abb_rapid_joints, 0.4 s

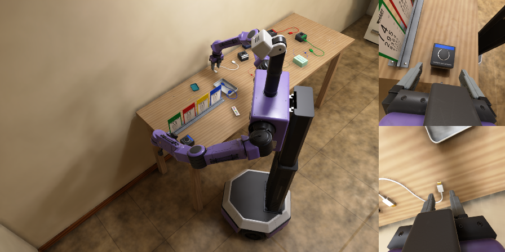R joints 117 78 22 65 -54 -57 -136, 418 -689 49, 10 -11 -99, 76 65 0, 38. L joints 78 20 74 58 -23 -87 -80, 520 51 64, -40 -48 -78, -77 64 0, 94. Torso joints 807. Base. Camera 150 1069 1523, 18 -61 -77, -98 -20 -7
T_ROB_R: MoveAbsJ [117.1,77.9,22.3,65.5,-54.1,-56.8,-136.3], vmax, fine, tool0;
T_ROB_R: g_MoveTo 37.9;
T_ROB_L: MoveAbsJ [78.0,20.5,74.3,57.7,-23.0,-86.8,-80.2], vmax, fine, tool0;
T_ROB_L: g_MoveTo 93.7;
Set_torso [807.2];
Set_base [0.0,0.0,0.0];

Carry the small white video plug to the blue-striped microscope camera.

T_ROB_R: MoveAbsJ [105.6,72.8,24.9,59.9,-46.3,-50.4,-142.0], vmax, fine, tool0;
T_ROB_R: g_MoveTo 32.9;
T_ROB_L: MoveAbsJ [78.0,20.6,74.3,57.9,-23.1,-86.7,-80.2], vmax, fine, tool0;
T_ROB_L: g_MoveTo 94.0;
